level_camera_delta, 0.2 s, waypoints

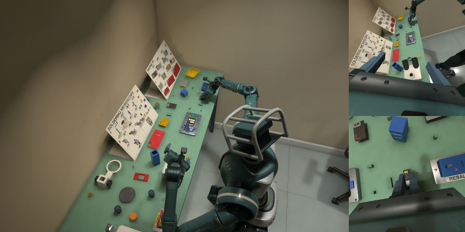R 183 1408 1487, -52 84 17, 32 1 95, 14. L -7 1079 733, 10 52 85, 76 51 -41, 110. Base. Camera 1451, -2 74 67, 100 3 0

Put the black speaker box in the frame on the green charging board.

R500487500500500500495 L500500500 B500500500
